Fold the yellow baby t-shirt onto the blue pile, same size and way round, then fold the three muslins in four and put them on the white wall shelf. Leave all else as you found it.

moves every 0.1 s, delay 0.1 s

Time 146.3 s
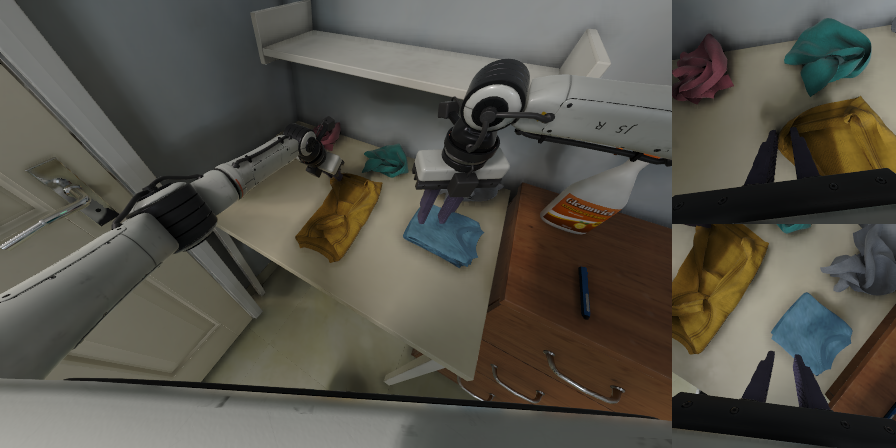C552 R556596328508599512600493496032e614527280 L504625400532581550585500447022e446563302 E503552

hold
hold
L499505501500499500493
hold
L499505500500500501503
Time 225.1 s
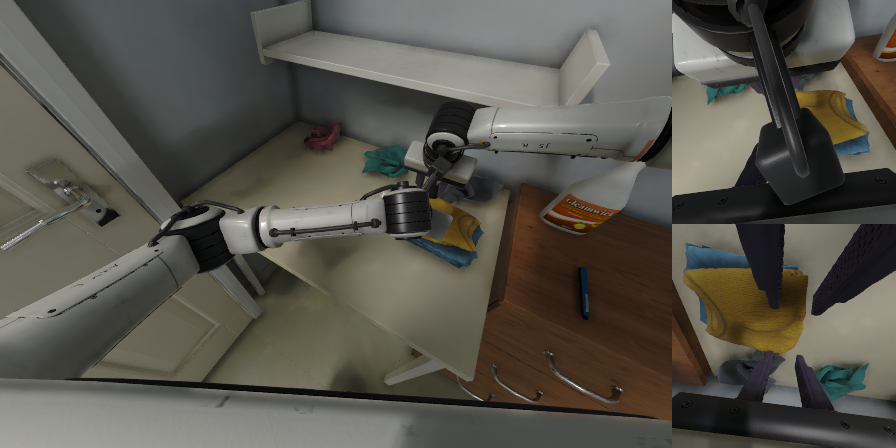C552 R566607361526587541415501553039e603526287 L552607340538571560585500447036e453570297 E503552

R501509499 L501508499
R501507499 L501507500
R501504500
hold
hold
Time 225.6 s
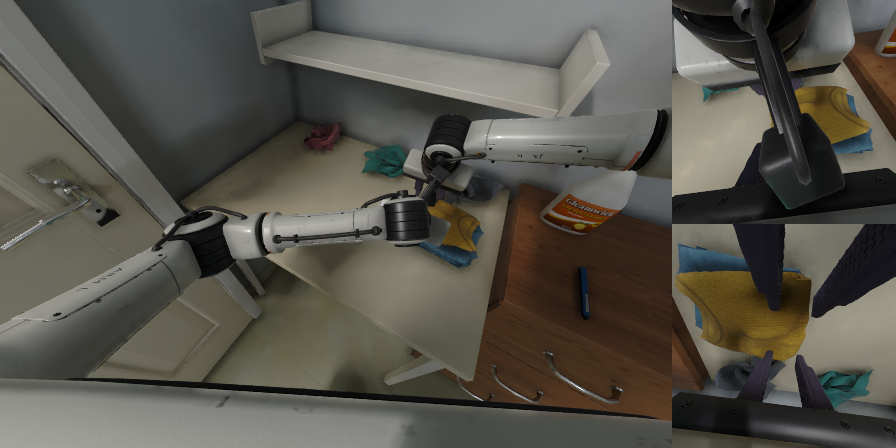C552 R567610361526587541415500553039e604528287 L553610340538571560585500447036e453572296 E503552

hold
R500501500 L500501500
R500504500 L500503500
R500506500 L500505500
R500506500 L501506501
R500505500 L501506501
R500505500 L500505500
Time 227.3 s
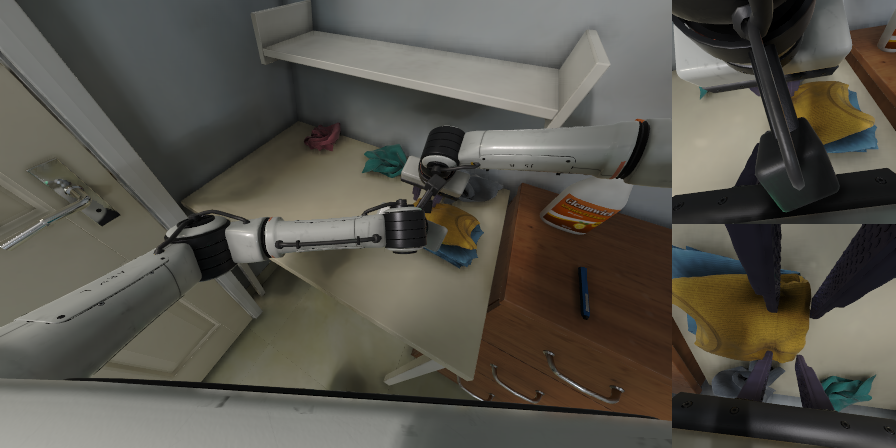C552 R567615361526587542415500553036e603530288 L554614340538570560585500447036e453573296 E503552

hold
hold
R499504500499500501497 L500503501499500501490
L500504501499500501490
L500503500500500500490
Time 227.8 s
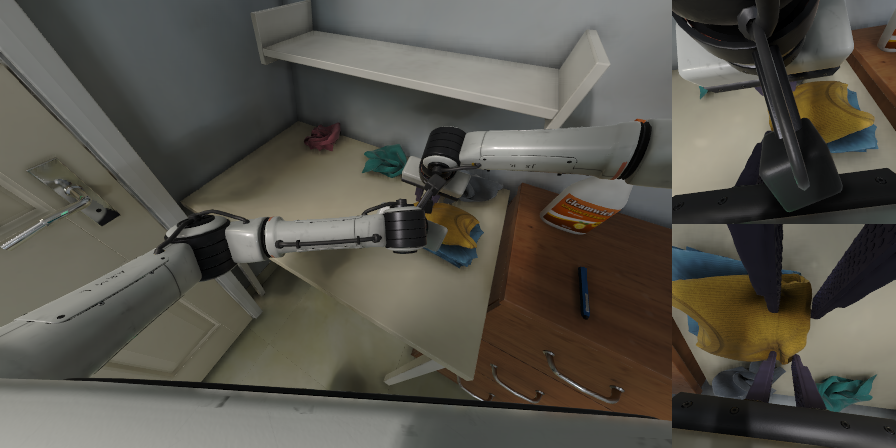C552 R567615361526587542415500553027e603530288 L553614340538570560585500447036e453573296 E503552

R499504500
hold
hold
R499504500500500501490 L498504501499500501490
R499504500500500501490 L498504502499500501490
R499504500500500501490 L498503502500499501490
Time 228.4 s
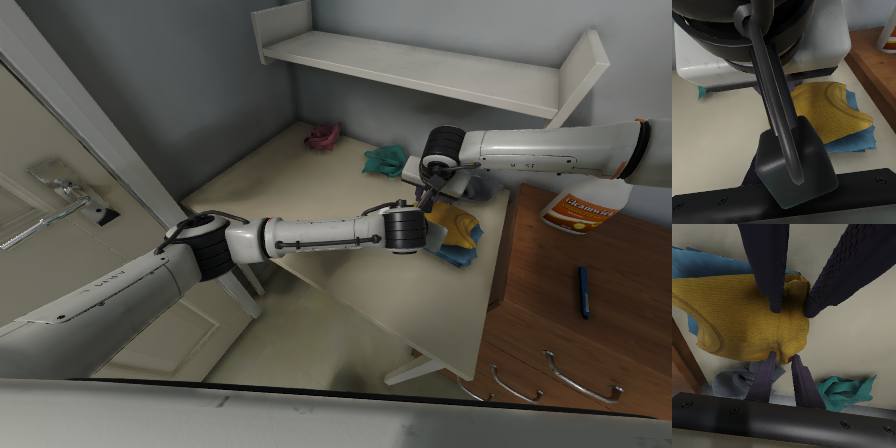C552 R567615361526587542415500553026e603530288 L554614340539570560585499447026e453574296 E503552

hold
L499504501
hold
R499504500499499500491 L498504501499500501491
hold
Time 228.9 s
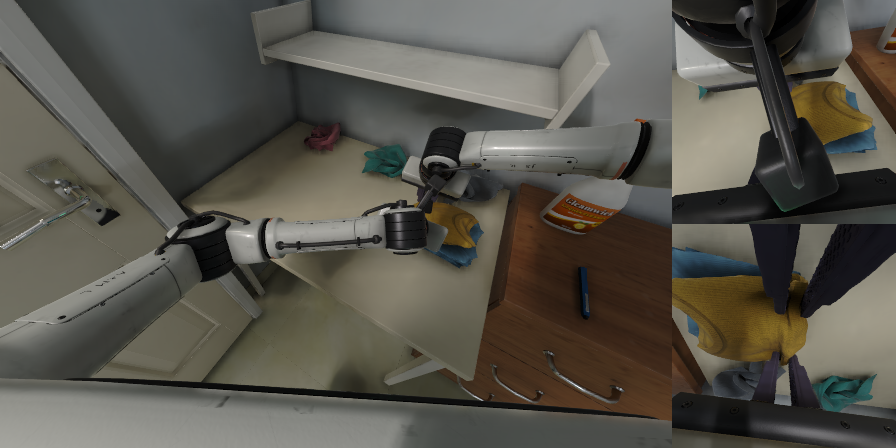C552 R567615361526587542415500553017e603530288 L554614340538570561585499447017e453574296 E503552

R500505500
hold
hold
L499504501
hold
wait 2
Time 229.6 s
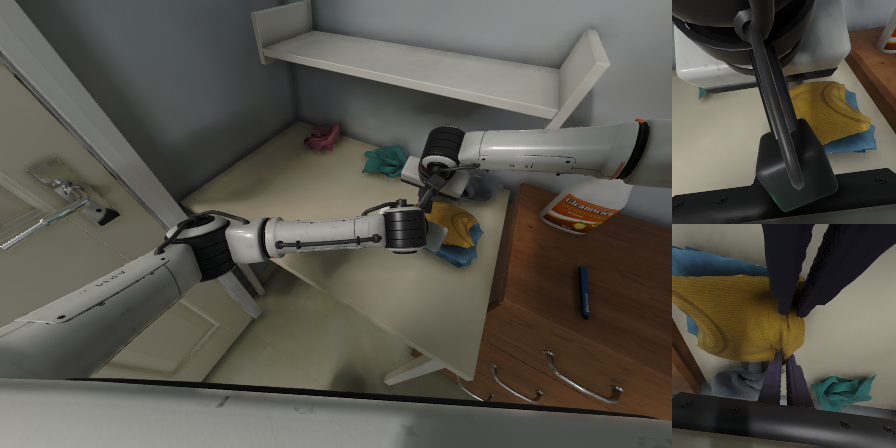C552 R566615361526587542415500553008e603530288 L554614340538570560585499447008e453574296 E503552

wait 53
R501500499499501500500 L499499500
R502495499498501499500e497492501 L499494499498500500500
R503491499498500498500 L500490499498500498500
R503487498498500498500 L501487498498500498500
R503486498498500497500 L502486498498500498500
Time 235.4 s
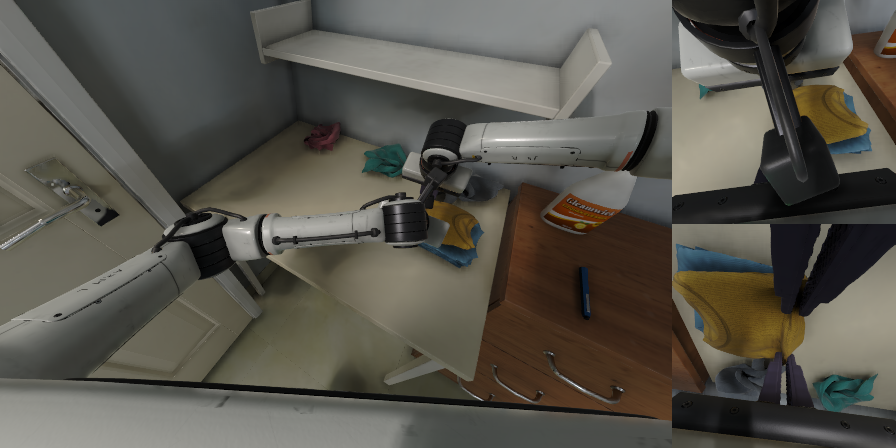C552 R567612361528587540415503553008e602528288 L554611339539571559585497447007e453573296 E503552

R503486498498500497500 L502485498498500497500
R504485498497500496500 L502485497497500496500
R505484497497500495500 L503484495497500495500
R506483496497500494500 L505483495497500495500
R507482495497500493500 L506482494497500495500e500494503
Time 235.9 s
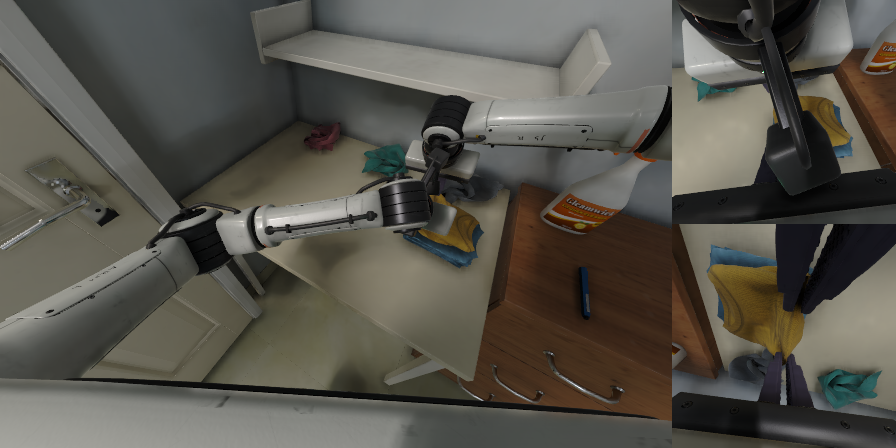C552 R570603359535587535416512553008e601523288 L555602337544571555584488448007e452571297 E503552

R509481495497500493500 L508481492496500494500
R510482493497500493500 L508481493496500493500
R510481493497500493500 L510481491496500493500
R510481493496500493500 L511481491496500493500
R511481493496500493500 L511482491496500494500
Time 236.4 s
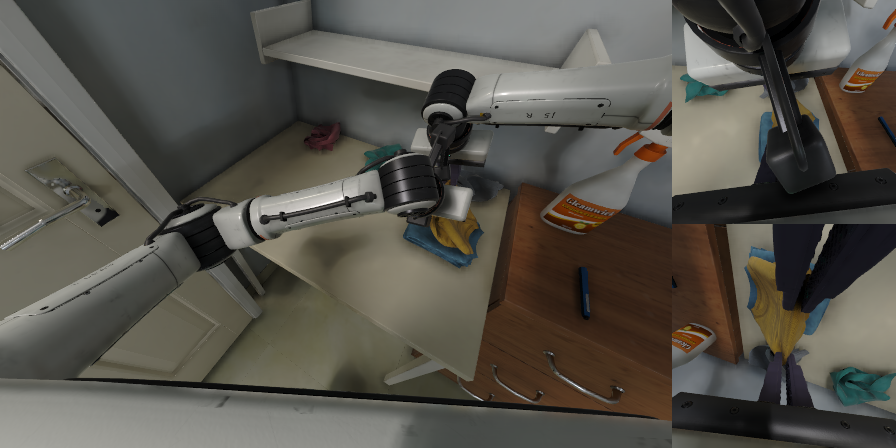C552 R574594356545584531418524551008e599518288 L559593333552569550582475449007e453569298 E503552

R512482493496500492500 L511482492496500494500
R512483492496500492500 L512483492496500493500
R512484492496500493500 L512484491496500493500
R512485492496500494500 L512485491496500493500
R513486492496500494500 L512485492497500494500
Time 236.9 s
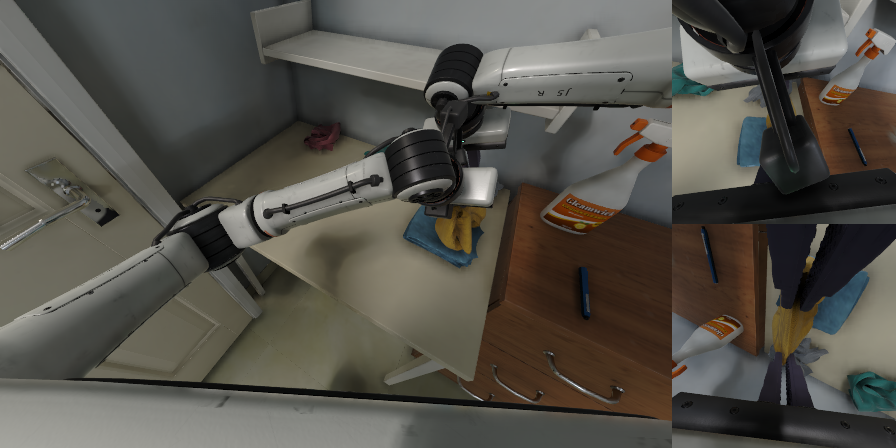C552 R580583352556579525422539549008e598513287 L566583329560566545578461452007e456569297 E503552

R513487492497500494500 L512487492497500494500
R512488492497501494500 L513488492497500495500
R512489493497501495500 L512489493497500495500
R511490493497500496500 L511489493497500495500e505497500
R511491493497500496500 L510491493497500495500
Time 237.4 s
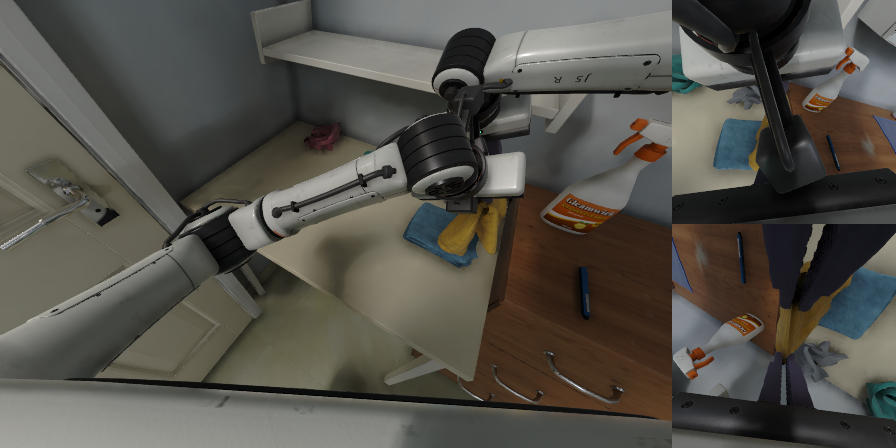C552 R588576347564574520427551546008e599509285 L573575324568561541573449455007e461569296 E503552

R510492493497500496500 L510492493497500496500
R509492493497500495500 L510492494498500496500
R509493494498500496500 L509493494498501496500
R505496497499500498500 L505496496
hold
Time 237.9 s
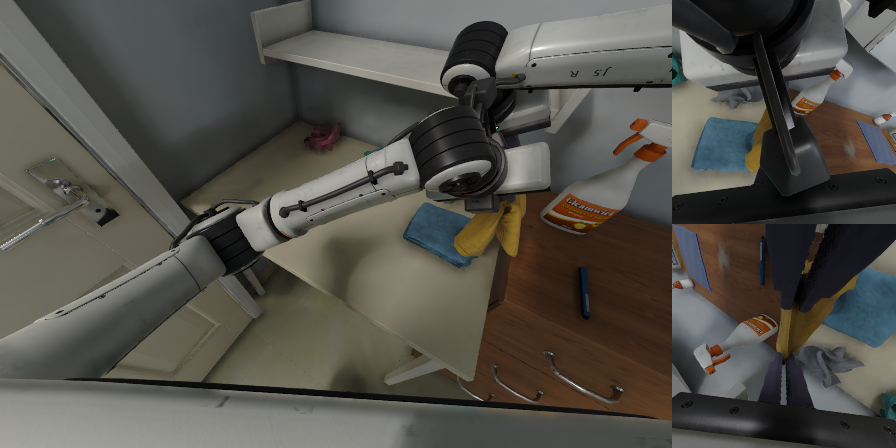C552 R593572343569570516431558543008e600507283 L578571321572558537569442457007e464569295 E503552

hold
R500500500
hold
L500500500
hold
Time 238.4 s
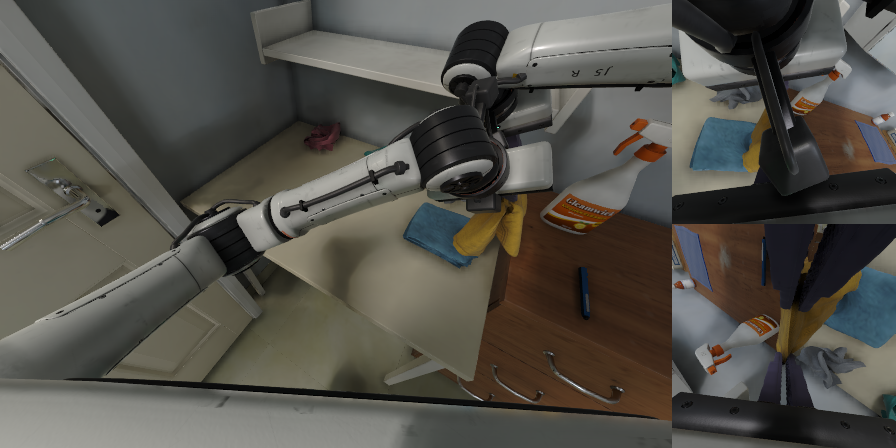C552 R593571343570570516431558543008e601507283 L578571320572558537569442457007e464569295 E503552

hold
hold
hold
hold
hold
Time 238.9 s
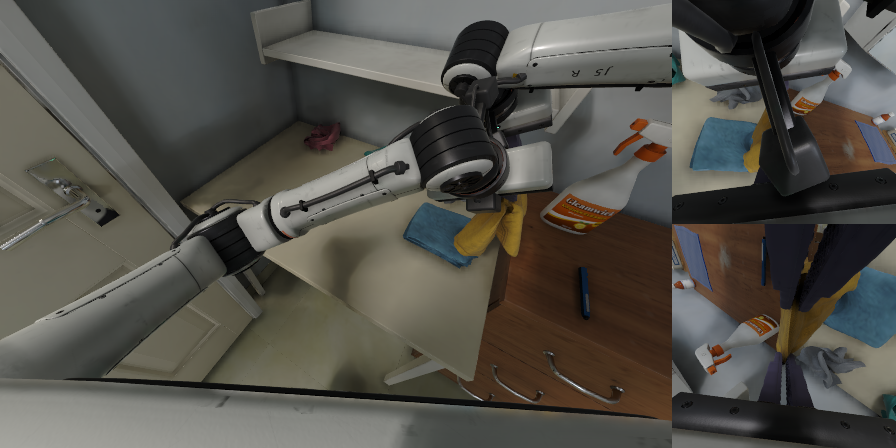C552 R593571343570570516431558543008e601507283 L578571320572558537569442457007e464569295 E503552

hold
hold
hold
hold
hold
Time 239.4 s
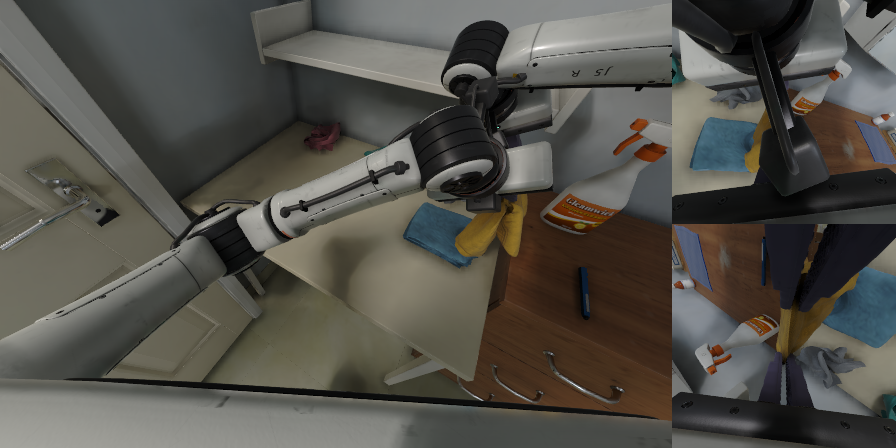C552 R593571343570570516431558543008e601507283 L578571320572558537569442457007e464569295 E503552

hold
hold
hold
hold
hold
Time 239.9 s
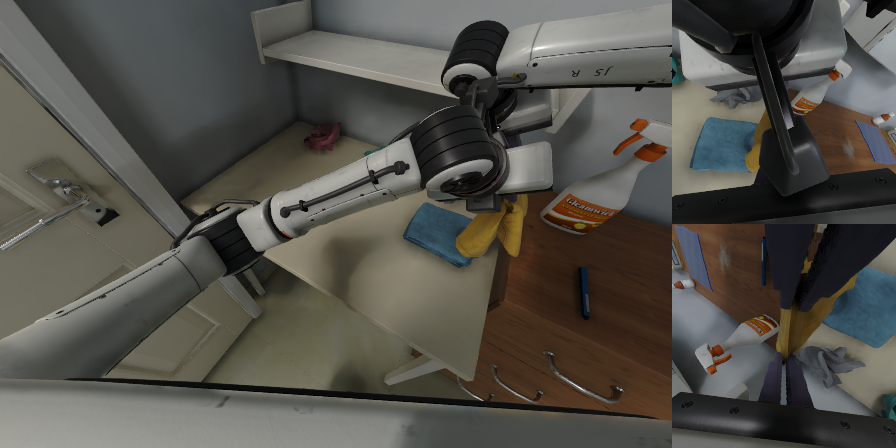C552 R593571343570570516431558543008e601507283 L578571320572558537569442457007e464569295 E503552

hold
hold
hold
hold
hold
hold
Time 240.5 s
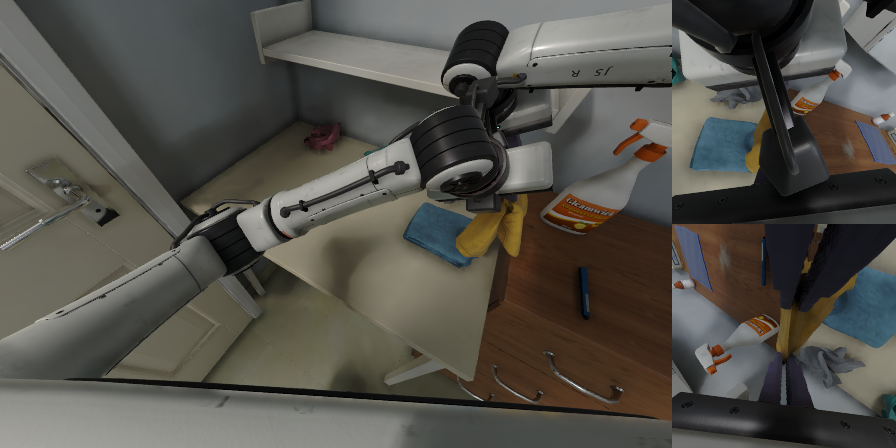C552 R593571343570570516431558543008e601507283 L578571320572558537569442457007e464569295 E503552

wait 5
R506501497500500499500e502496497 L506501496500499499500
R512502494499500498500e506497495 L511502492499499499500
R513503493499500498500 L512503491499500498500
R511504494499500498500 L510504493499500498500
R509504495499500498500 L509504493499500498500
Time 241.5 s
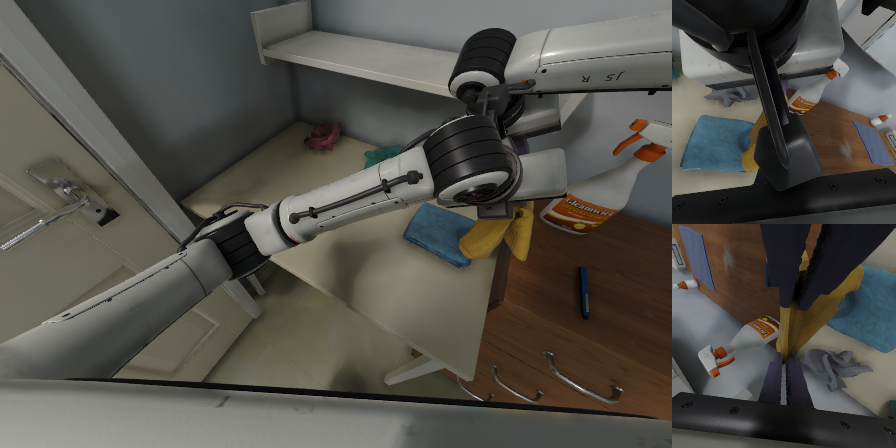C552 R596572342571569516432560543008e603507282 L582571318573557538569441458007e467570294 E503552

R509505495499500498500 L508504494499500498500
R507506496499500498500 L506506495499500498500
R505506498499499498500 L504507496499500498500
R502507499499499498500 L502507498499500498500
R500509500 L499508500
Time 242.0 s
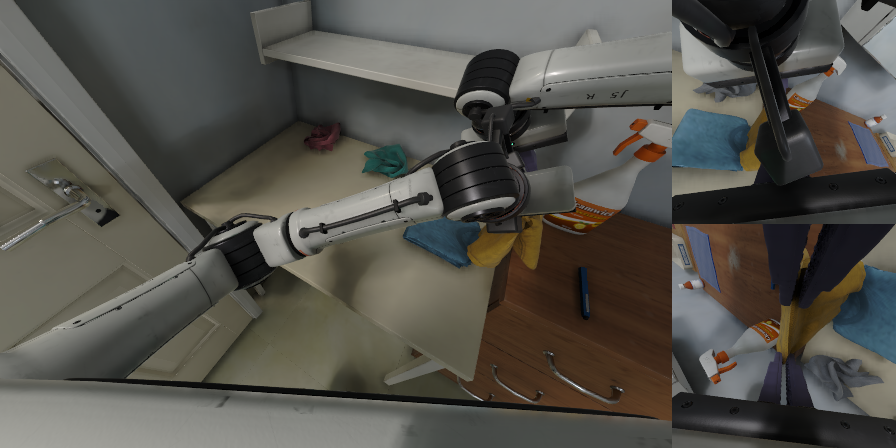C552 R601575339573566515434563541008e605508281 L586575315575555537566437459007e469572291 E503552

R497510503 L496511502
R494512504 L493512504
R491512505 L491511505
R491510506 L491510505
R489508507501500501500 L489509506501500501500
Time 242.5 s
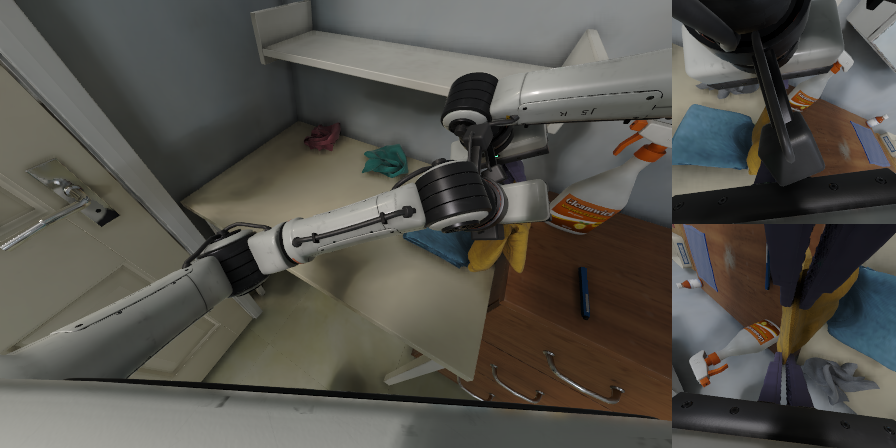C552 R599581340574566515435564541008e602511284 L584580316576554536566436460007e465576291 E503552

R488507508 L488508507
R487508509501500501500 L487507508500500501500
R486508509501500502500 L486507508500500502500
R487508508501500502500 L486509508501500502500
R488509508 L487510508
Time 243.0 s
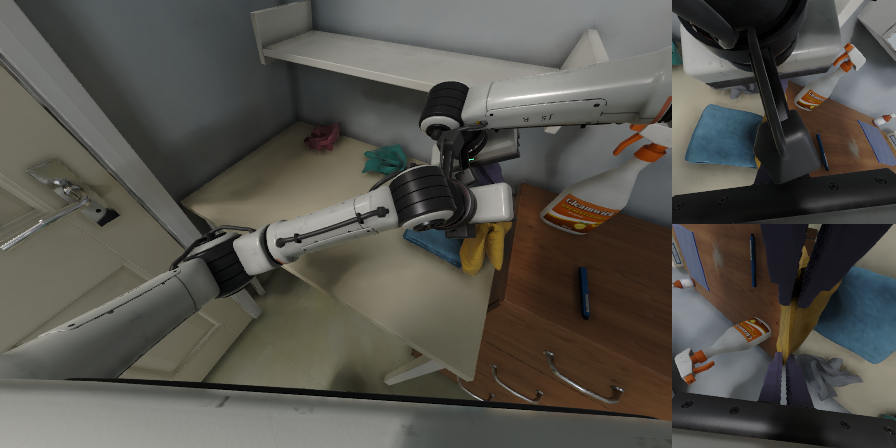C552 R592586344572567515434562542008e596514288 L577585321574556537567438459007e459579291 E503552

R488510508501499501500 L487510507501501501500e486501502
R488511508 L487510508e486500503
R488511508501500501500 L488510507501500501500
R488511508501500502500 L488511507500500502500
R489511507 L488511507500500502500
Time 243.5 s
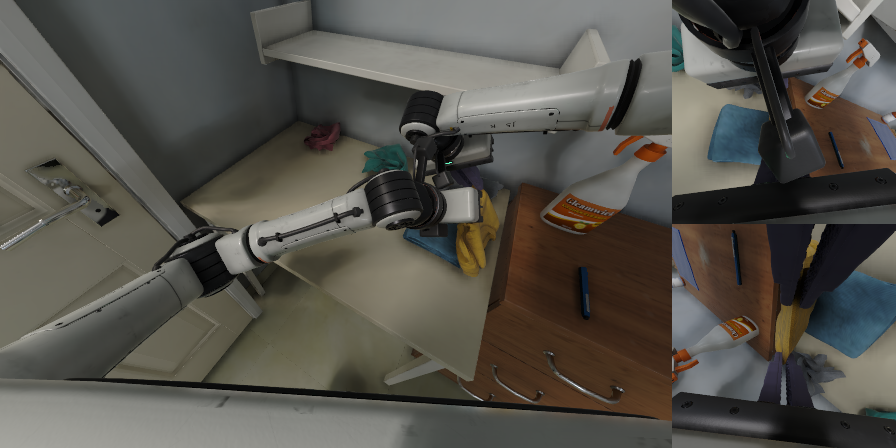C552 R585591349571569516432560542008e590518292 L570590325573556538568440457007e451580292 E503552

R489511507502500501500 L489511507501500501500
R489511507 L489511506
R490511507501499501500 L490511506500500501500
R491511506 L490511506
R491511506501500501500 L491511505501500501500
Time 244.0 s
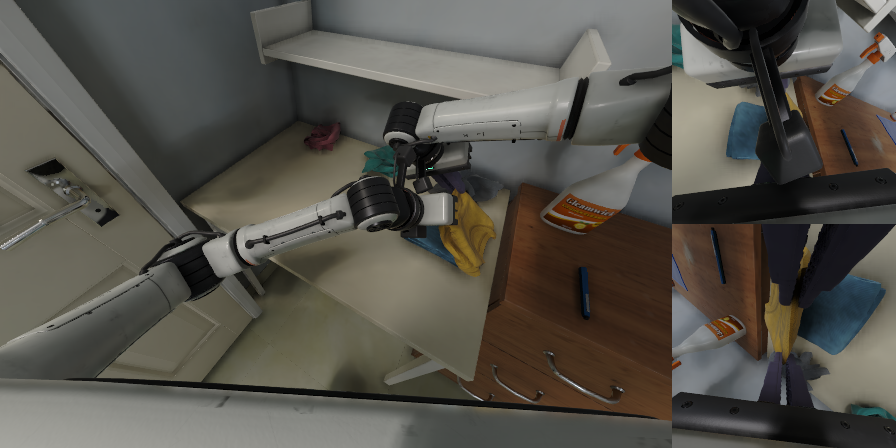C552 R579597353570570517431558543008e585522295 L564597329572558539569442457007e445582291 E503552

R491510506501500501500 L491510505501500501500
R492510506501499501500 L491510505
R492510506501499501500 L491510505500500501500
R492509505501500501500 L492509504
R492509504501500501500 L493509504501500501500
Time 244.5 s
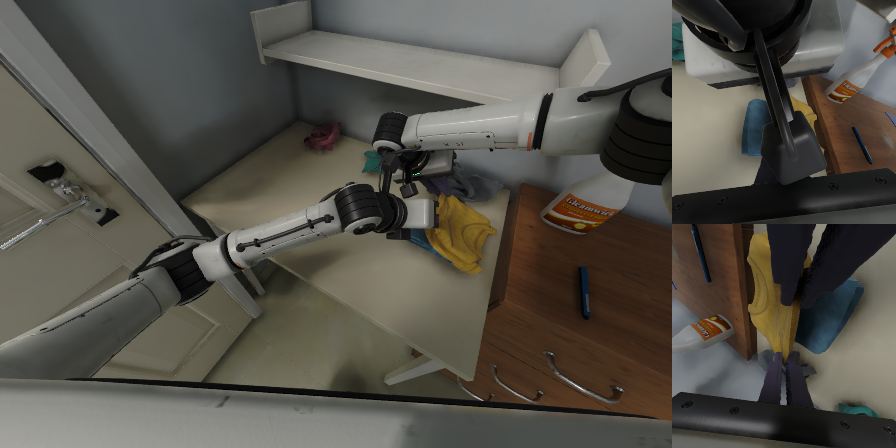C552 R574603356568571518430556544008e580527297 L559602332571558539570444456007e440583290 E503552

R493508504501500501500 L492509504
R494508504 L492508504500500501500
R494508505500500501500 L494507504500500501500
R494508504 L494507504
R495508504501499501500 L494508503501500501500
